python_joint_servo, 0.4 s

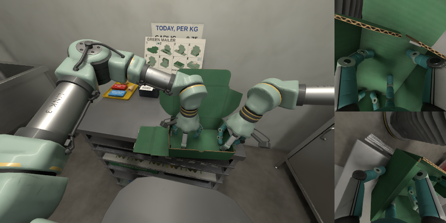R joints 116 39 -123 112 -83 69 123, 435 -150 873, -10 23 -97, -11 96 24, 23, tips 0 -21 147, 20 12 147, -10 8 149. L joints 107 13 -108 105 -102 85 121, 435 7 867, 0 -1 -100, 52 85 -1, 81, tips 0 49 146, 41 -25 146, -41 -24 146. Torso joints 260. Base. Head 11 41. Camera 106 17 1304, 73 15 -66, 20 -98 0
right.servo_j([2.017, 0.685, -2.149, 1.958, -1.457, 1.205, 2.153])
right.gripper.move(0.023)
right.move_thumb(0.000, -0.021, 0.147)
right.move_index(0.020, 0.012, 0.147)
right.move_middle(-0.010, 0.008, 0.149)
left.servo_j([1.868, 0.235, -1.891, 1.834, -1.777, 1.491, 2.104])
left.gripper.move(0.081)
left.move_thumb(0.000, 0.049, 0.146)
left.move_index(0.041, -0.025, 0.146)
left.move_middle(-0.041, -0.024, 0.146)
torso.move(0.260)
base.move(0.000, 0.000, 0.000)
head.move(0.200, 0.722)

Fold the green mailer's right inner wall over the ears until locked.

right.servo_j([2.018, 0.684, -2.150, 1.956, -1.456, 1.207, 2.152])
right.gripper.move(0.012)
right.move_thumb(0.000, 0.009, 0.130)
right.move_index(-0.015, -0.009, 0.121)
right.move_middle(0.026, -0.015, 0.115)
left.servo_j([1.854, 0.230, -1.903, 1.837, -1.795, 1.480, 2.122])
left.gripper.move(0.080)
left.move_thumb(0.000, 0.046, 0.146)
left.move_index(0.039, -0.026, 0.148)
left.move_middle(-0.044, -0.025, 0.147)
